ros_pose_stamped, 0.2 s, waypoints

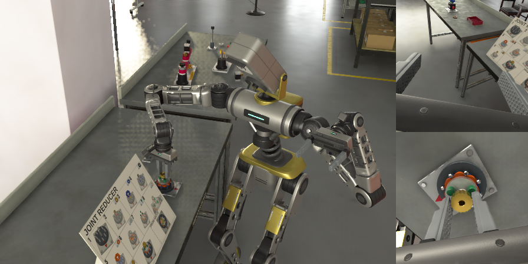R 384 -253 897, 0 0 -100, 8 -100 0, 29. L 342 357 1210, 95 -11 -29, -14 -98 -10, 110. Base. Camera 1437 781 1951, -67 -54 -50, -64 77 2
right_pose: {position: {x: 0.3842, y: -0.2527, z: 0.8973}, orientation: {x: -0.999, y: -0.038, z: -0.001, w: 0.001}}
right_gripper: {position: 0.0285}
left_pose: {position: {x: 0.3415, y: 0.3573, z: 1.2105}, orientation: {x: 0.798, y: -0.088, z: 0.596, w: 0.001}}
left_gripper: {position: 0.1100}
base: {forward: 0.0000, left: 0.0000, turn_left: 0.000}

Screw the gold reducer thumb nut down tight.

right_pose: {position: {x: 0.3850, y: -0.2525, z: 0.8976}, orientation: {x: -0.935, y: 0.356, z: -0.002, w: 0.000}}
right_gripper: {position: 0.0202}
left_pose: {position: {x: 0.3423, y: 0.3569, z: 1.2104}, orientation: {x: 0.798, y: -0.088, z: 0.596, w: 0.001}}
base: {forward: 0.0001, left: 0.0002, turn_left: 0.000}
